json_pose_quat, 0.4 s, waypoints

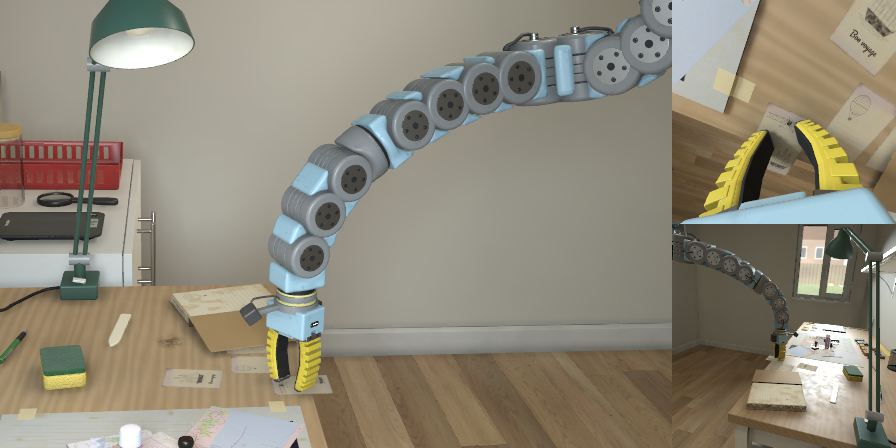R 708 50 7, 1 0 -100, 65 -76 1, 31. Base. Camera 904 1542 741, -16 -94 -30, -99 15 5
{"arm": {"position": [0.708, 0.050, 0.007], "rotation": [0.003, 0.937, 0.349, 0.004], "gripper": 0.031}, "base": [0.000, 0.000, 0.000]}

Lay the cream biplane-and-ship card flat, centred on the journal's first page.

{"arm": {"position": [0.705, 0.061, 0.022], "rotation": [0.040, 0.936, 0.349, 0.016], "gripper": 0.030}, "base": [0.000, 0.001, 0.000]}
